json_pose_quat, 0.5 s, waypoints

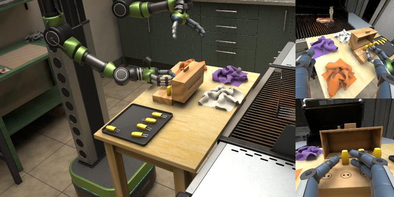R 576 -85 64, 100 0 0, 0 -100 3, 23, tips 0 -20 145, 12 19 147, -12 20 147. L 546 141 177, 67 -55 -50, -58 -81 12, 126, tips 0 75 145, 12 -74 147, -12 -74 147. Base. Camera 1203 -1117 687, -52 69 -51, 83 54 -11
{"right": {"position": [0.576, -0.085, 0.064], "rotation": [0.009, 0.708, 0.010, 0.706], "gripper": 0.023, "thumb": [0.000, -0.020, 0.145], "index": [0.012, 0.019, 0.147], "middle": [-0.012, 0.020, 0.147]}, "left": {"position": [0.546, 0.141, 0.177], "rotation": [0.201, 0.833, -0.238, 0.457], "gripper": 0.126, "thumb": [0.000, 0.075, 0.145], "index": [0.012, -0.074, 0.147], "middle": [-0.012, -0.074, 0.147]}, "base": [0.000, 0.000, 0.000]}

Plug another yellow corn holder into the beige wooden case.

{"right": {"position": [0.558, -0.086, 0.072], "rotation": [0.012, 0.701, 0.038, 0.712], "gripper": 0.024, "thumb": [0.000, -0.021, 0.145], "index": [0.012, 0.020, 0.147], "middle": [-0.012, 0.019, 0.147]}, "left": {"rotation": [0.201, 0.834, -0.238, 0.456]}}
